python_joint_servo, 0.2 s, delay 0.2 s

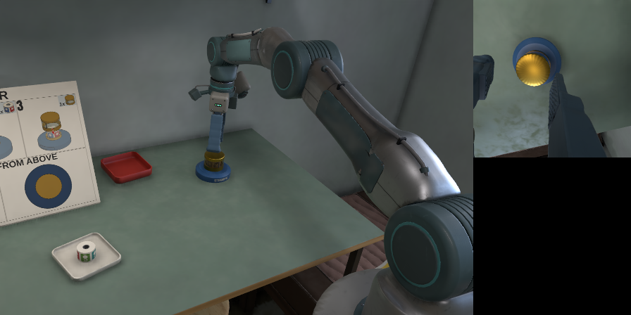R joints 10 70 39 0 71 119, 784 -131 937, -1 0 -100, 78 -62 -1, 74. Torso joints 248. Base. Camera -185 537 1553, 69 -53 -50, -56 -82 11
arm.servo_j([0.173, 1.227, 0.677, 0.001, 1.242, 2.070])
arm.gripper.move(0.074)
torso.move(0.248)
base.move(0.000, 0.000, 0.000)

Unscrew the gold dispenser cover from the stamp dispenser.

arm.servo_j([0.173, 1.234, 0.678, 0.001, 1.234, 2.070])
